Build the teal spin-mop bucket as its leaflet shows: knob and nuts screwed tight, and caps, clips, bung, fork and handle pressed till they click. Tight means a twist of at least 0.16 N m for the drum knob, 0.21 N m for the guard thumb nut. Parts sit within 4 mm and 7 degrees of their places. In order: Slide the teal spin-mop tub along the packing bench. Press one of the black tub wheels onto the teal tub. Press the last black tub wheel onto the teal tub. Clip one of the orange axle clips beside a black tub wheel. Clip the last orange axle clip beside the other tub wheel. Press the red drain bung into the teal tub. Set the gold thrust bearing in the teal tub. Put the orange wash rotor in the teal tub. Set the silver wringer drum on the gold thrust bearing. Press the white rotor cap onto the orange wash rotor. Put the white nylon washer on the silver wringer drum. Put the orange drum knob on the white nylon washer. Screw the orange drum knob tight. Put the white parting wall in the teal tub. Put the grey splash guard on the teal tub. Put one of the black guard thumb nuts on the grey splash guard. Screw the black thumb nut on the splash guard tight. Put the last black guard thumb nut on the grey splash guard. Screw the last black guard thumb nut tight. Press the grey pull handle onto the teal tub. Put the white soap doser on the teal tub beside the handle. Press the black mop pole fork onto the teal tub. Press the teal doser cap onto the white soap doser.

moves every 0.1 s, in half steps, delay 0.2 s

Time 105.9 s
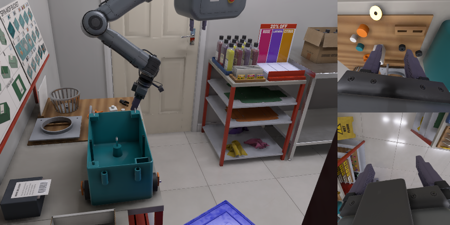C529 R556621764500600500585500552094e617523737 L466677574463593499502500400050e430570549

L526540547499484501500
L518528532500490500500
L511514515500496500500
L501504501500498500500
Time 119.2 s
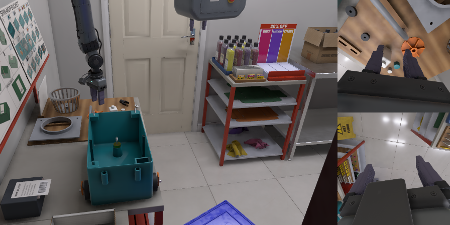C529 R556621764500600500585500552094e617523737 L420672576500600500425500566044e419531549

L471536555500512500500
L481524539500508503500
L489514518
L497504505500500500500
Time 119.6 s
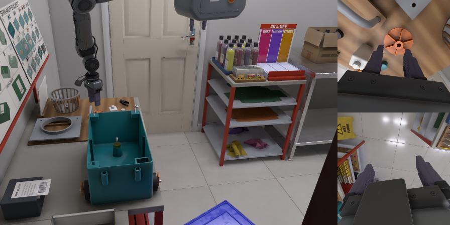C529 R556621764500600500585500552094e617523737 L412681591501600500432501574044e419547552

hold
hold
L501520499
L503538500
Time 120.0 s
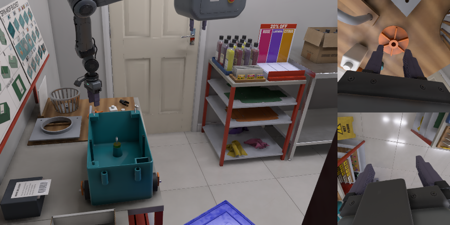C529 R555621764500600500585500552094e617523737 L411683594500600500433500575044e419550553

L504548502
L501548501
L501540501499502501500
L501530501499502501469
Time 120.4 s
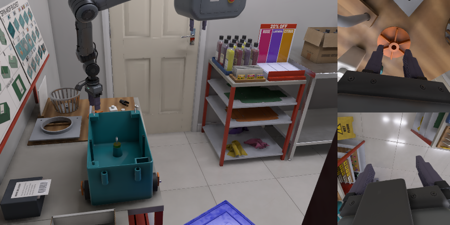C529 R556621764500600500585500552094e617523737 L411690594500600500433500575044e420556555

L499516501
hold
hold
L500500500
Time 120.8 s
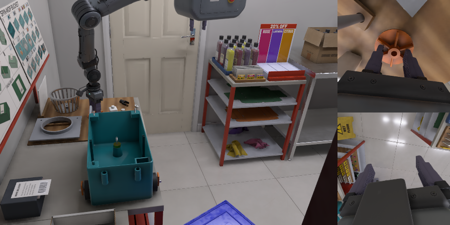C529 R556621764500600500585500552094e617523737 L412697594500600500434500575044e421562557

hold
hold
hold
hold
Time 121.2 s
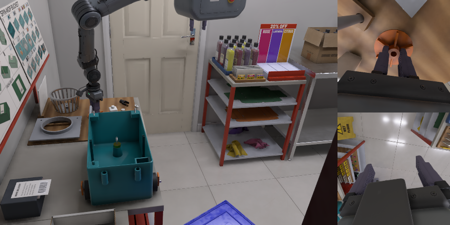C529 R556621764500600500585500552094e617523737 L411697594500600500434500575024e421562557

L501478499
L502452496
L501432489500504500500
L507422483500506500500
L510420481500506500500
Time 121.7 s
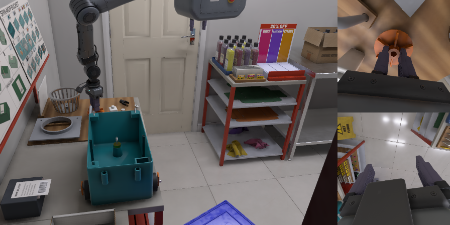C529 R556621764500600500585500552094e617523737 L412690593499600500434500576024e420558555

L510422481500508497500
L511430477500510497500
L513438467500512500500
L523446447500518500500
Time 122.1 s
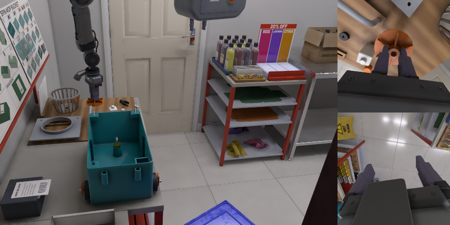C529 R556621764500600500585500552094e617523737 L414672589500600500439500579024e418540551

L529452431500524500500e510418491
L536460417500528500500e513426494
L539466412500530500500e514434495
L539468409500532500500
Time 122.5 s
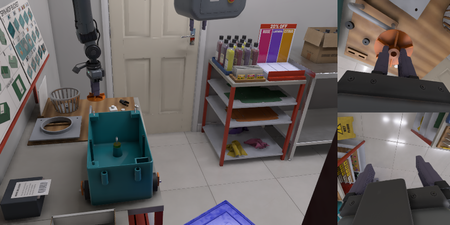C529 R555621764500600500585500552094e617523737 L419660576499600499452500588024e419522549

L539470409500534500500
L541470407500534500500
L539470409501532499500
L536472414500530500500
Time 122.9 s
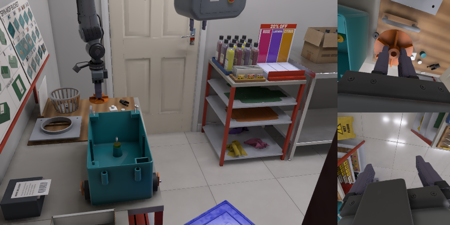C529 R556621764500600500585500552094e617523737 L428653556499600499476500597024e422509549

L533476420500528500500
L531486429500526500500
L528496435500522500500
L528500438500522500500
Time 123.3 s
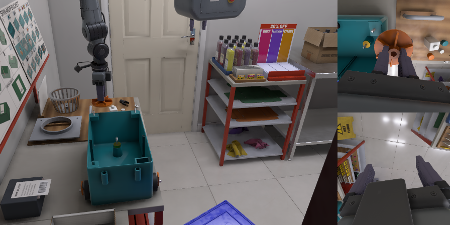C529 R556621764500600500585500552094e617523737 L435647537499600500498500600024e423504550

L528502438500522500500
L526512439500522500500
L526524436500522500500
L529538431500524500500
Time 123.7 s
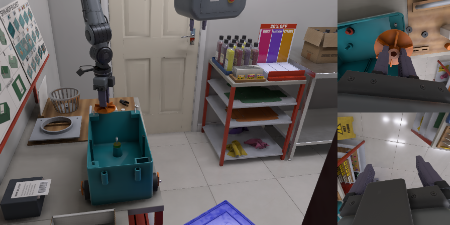C529 R556621764500600500585500552094e617523737 L441648523499600500515500599024e422509549

L533548425499526501500
L534552424499528501500
L534554421500528500500
L536554417499528501500
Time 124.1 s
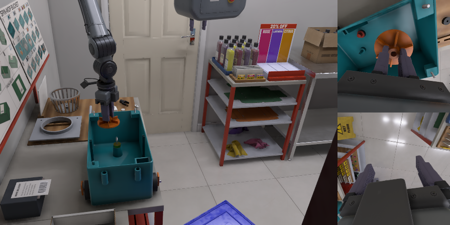C529 R556621764500600500585500552094e617523737 L448657507499600500534500594024e422525545

L536554417499528501500
L534554418499528501500
L534554418499528501500
L534550421499528501500
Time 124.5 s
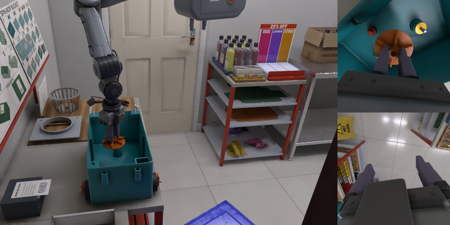C529 R556621764500600500585500552094e617523737 L455669489499600501554500584024e428549539

L531546427499526501500
L520538442499520501500
L515526460499514501500
L505512479
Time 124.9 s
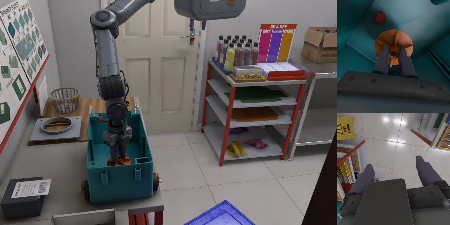C529 R556621764500600500585500552094e617523737 L463680472499600501570500571024e445567531

hold
L496500498499500499500
hold
hold
